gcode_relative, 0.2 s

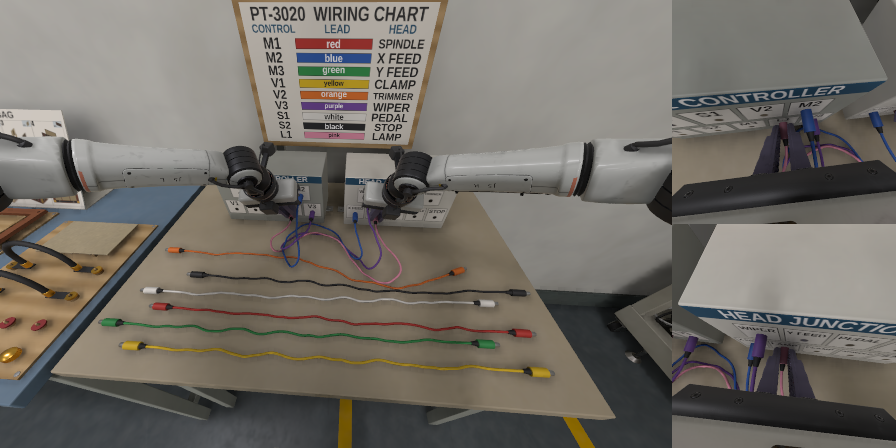R 636 -85 55, 50 11 -86, -1 -99 -13, 14. L 637 162 56, 50 -12 -85, -1 -99 14, 14. Base. Head 3 44. Camera 153 4 487, 72 4 -70, 5 -100 0

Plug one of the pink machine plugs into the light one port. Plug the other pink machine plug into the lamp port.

T1 G91 G1 X0.0 Y0.0 Z0.0 A0.0 B0.0 C0.0 S29.2
T2 G91 G1 X-0.4 Y0.1 Z-0.1 A0.0 B0.3 C0.0 S29.1
